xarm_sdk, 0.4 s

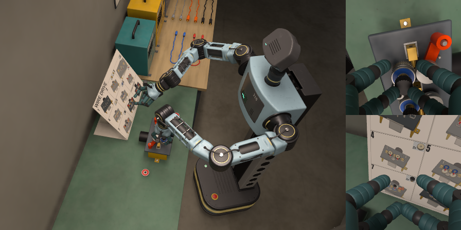R 610 -203 194, 77 -1 -64, -1 -100 0, 31, tips 19 -23 131, 19 24 131, -19 4 124, -19 -8 127. L 518 10 140, 0 -2 -100, 85 -52 1, 30, tips 19 23 131, 19 -23 131, -19 -12 128, -19 13 128. Base. Camera 680 701 1349, -16 -56 -82, -98 20 6
right.set_servo_cartesian([610.4, -203.4, 193.9, -179.6, -49.9, -0.9])
right.set_gripper_position(233)
right.move_thumb(18.7, -23.3, 131.3)
right.move_index(18.6, 23.6, 131.1)
right.move_middle(-18.6, 3.6, 124.3)
right.move_ring(-18.6, -7.5, 127.3)
left.set_servo_cartesian([518.4, 10.3, 139.8, 179.4, 1.2, 58.5])
left.set_gripper_position(225)
left.move_thumb(18.7, 23.1, 131.1)
left.move_index(18.6, -22.7, 131.2)
left.move_middle(-18.6, -12.0, 127.7)
left.move_ring(-18.6, 13.2, 127.8)
base.move(0.0, 0.0, 0.0)

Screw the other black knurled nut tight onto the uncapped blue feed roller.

right.set_servo_cartesian([612.0, -203.4, 193.1, -179.7, -49.8, -0.8])
right.set_gripper_position(228)
right.move_thumb(18.6, -22.7, 131.3)
right.move_index(18.6, 23.5, 131.2)
right.move_middle(-18.6, -1.2, 122.1)
right.move_ring(-18.6, 3.7, 121.2)
left.set_servo_cartesian([521.3, 11.0, 129.3, 179.8, 0.1, 53.2])
left.set_gripper_position(229)
left.move_thumb(18.9, 22.9, 131.3)
left.move_index(18.6, -23.0, 131.3)
left.move_middle(-18.6, 3.2, 121.7)
left.move_ring(-18.6, -1.9, 121.7)
